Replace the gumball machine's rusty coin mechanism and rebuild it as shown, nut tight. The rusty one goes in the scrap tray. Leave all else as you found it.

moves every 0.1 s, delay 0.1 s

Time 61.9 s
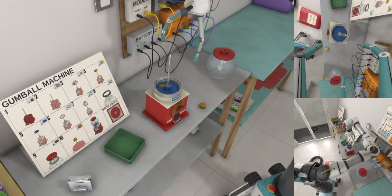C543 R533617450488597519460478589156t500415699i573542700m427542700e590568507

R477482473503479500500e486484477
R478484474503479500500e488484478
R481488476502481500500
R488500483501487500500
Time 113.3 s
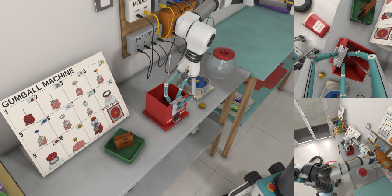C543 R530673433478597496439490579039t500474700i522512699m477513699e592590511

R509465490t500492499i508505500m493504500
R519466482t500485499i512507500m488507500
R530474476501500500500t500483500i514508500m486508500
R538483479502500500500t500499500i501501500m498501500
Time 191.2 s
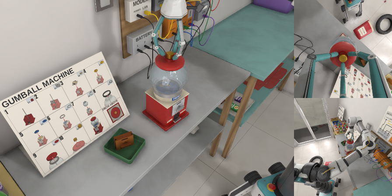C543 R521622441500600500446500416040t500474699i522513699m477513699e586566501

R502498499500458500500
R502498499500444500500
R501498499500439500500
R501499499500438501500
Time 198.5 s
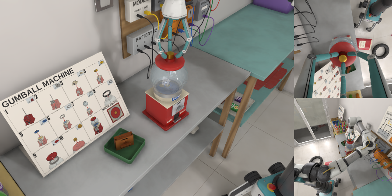C543 R522622441500600500507500400040t500474699i523512700m478514699e585567501

hold
hold
R502487499500495500500t500494500i505503500m495503500
R502475499500490500500t500491500i508505500m493504500
R505462499500485500500
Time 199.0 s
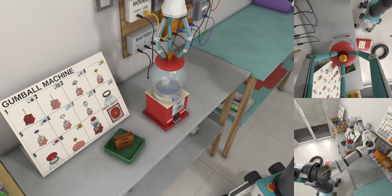C543 R522620441500600500510500401049t500469699i527515700m473516699e585566501

R512459500500482500500t500499500i501501500m499501500
R527466501501480500500t500496500i504502500m496503500
R543476502501480500500t500490500i508505500m491505500e516495520
R554484502500480500500t500485500i513508500m486507500
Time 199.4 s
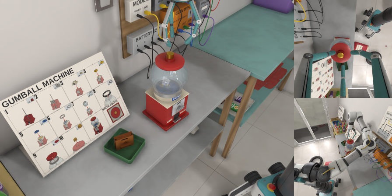C543 R529607441500600500535500406067t500460699i534520700m466520700e588562502

R557488502500481500500
R548492501500484499500m495503500
R536495501500489499500
R521496500500494499500
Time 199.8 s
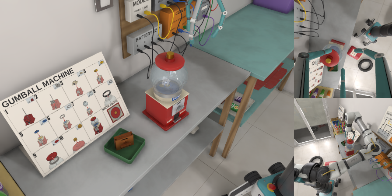C543 R547604442499600500554500416089t500449699i544526700m456525700e594563510

hold
R504498499500499499500
hold
hold
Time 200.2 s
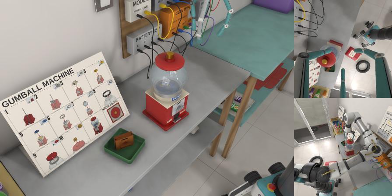C543 R549603443500600500556500417089t500449699i544526700m456525700e595563511

hold
hold
hold
hold
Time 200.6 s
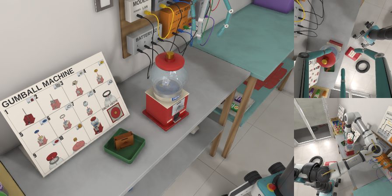C543 R549603443500600500556500417089t500449699i544526700m456525700e595563511

hold
hold
hold
hold
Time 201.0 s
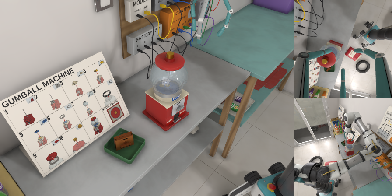C543 R549603443500600500556500417089t500449699i544526700m456525700e595563511

done
